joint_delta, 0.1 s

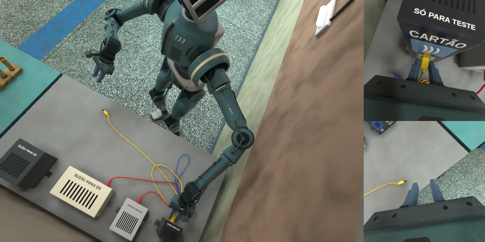R joints 46 30 -56 120 30 -97 -123, 471 -96 157, 54 7 -84, 13 -99 0, 31. L joints 21 84 -50 73 68 -28 -141, 431 688 54, 50 33 -80, 55 -83 0, 23. Torso joints 491. Base. Camera 528 556 1091, -33 -24 -91, -85 49 18

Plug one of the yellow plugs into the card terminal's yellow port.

L500500500500501500500502 B500500500
